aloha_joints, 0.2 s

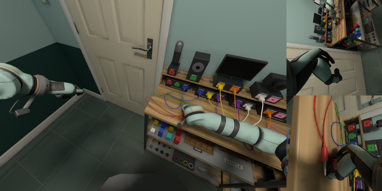R joints 40 56 -55 118 45 -101 81, 473 -262 820, 7 -43 -90, 99 15 0, 12, tips 14 22 90, 14 57 91, 5 37 62. L joints 103 106 -101 130 104 -36 -23, 440 293 1027, 40 17 -90, -37 93 1, 10, tips 14 -23 90, 15 -56 91, 6 -37 62. Torso joints 243. Base. Head 0 41. Camera 141 1 1367, 66 0 -75, 0 -100 0
[1.798, 1.851, -1.766, 2.276, 1.809, -0.624, -0.403, 0.13, 0.014, -0.023, 0.090, 0.015, -0.056, 0.091, 0.006, -0.037, 0.062, 0.702, 0.983, -0.963, 2.054, 0.779, -1.758, 1.417, 0.15, 0.014, 0.022, 0.090, 0.014, 0.057, 0.091, 0.005, 0.037, 0.062, 0.243, 0.000, 0.000, 0.000, 0.000, 0.721]

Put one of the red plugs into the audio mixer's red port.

[1.798, 1.849, -1.767, 2.274, 1.810, -0.624, -0.404, 0.13, 0.014, -0.023, 0.090, 0.015, -0.056, 0.091, 0.006, -0.037, 0.062, 0.701, 0.982, -0.964, 2.053, 0.778, -1.754, 1.416, 0.15, 0.015, 0.022, 0.090, 0.014, 0.056, 0.091, 0.005, 0.036, 0.062, 0.243, 0.000, 0.000, 0.000, 0.001, 0.721]
